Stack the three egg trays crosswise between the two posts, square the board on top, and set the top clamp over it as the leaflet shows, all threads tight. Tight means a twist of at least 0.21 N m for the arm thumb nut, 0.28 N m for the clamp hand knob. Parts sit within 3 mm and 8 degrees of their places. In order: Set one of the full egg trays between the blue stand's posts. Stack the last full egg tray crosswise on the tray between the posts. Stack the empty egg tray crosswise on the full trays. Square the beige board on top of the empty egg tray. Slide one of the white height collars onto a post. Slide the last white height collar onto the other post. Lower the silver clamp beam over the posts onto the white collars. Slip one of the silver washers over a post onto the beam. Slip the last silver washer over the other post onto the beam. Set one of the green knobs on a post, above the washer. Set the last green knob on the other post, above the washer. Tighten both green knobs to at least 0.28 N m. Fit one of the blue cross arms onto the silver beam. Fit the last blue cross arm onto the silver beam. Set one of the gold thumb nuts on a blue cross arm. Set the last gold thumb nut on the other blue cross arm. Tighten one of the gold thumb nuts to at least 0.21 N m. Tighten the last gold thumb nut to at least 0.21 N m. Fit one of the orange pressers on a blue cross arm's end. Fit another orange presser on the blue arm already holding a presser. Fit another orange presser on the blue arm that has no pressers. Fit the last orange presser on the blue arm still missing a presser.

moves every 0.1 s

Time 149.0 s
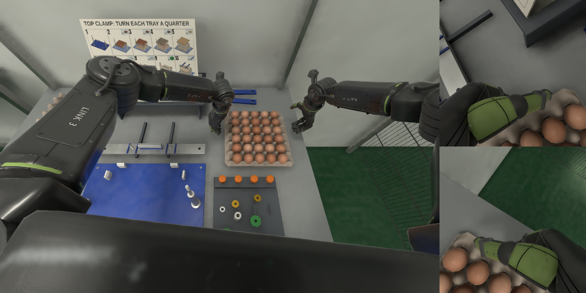C559 R578649369444581516582557502023t580553599i521591626m504591625r488590622l472589609e602555298 L509649370556581517583444497022t581447598i521409626m504409625r488410622l472411609e448561323

R500527496 L504524501
R499528496499500500500 L503526500
R497523498 L502523499
R491514499 L506514499
R486504499e489502506 L511505498
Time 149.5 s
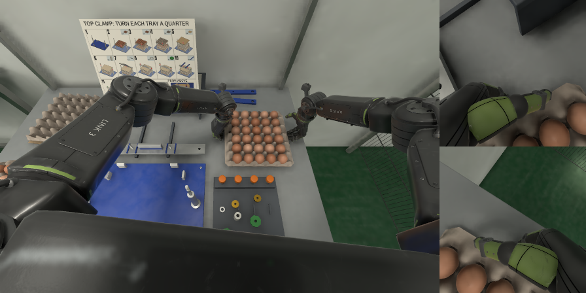C559 R576662368443581515582558502023t580553599i521591626m504591625r488590622l472589609e597564299 L512661370556581517583444497022t581447598i521409626m504409625r488410622l472411609e454570320

R484499499 L514499498
R484497498 L513498498
R484492498i500495500m500497500r500496500 L513492498i500503500m500503500r500503500
R485486499i500490500m500493500r500491500l498501500e502499499 L511486499499500498500i500508500m500507500r500507501l499499500
R487478502497500502500i499485501m500487500r500485500l497501500 L510477500496500497500i500513501m500513500r500514501l497498500
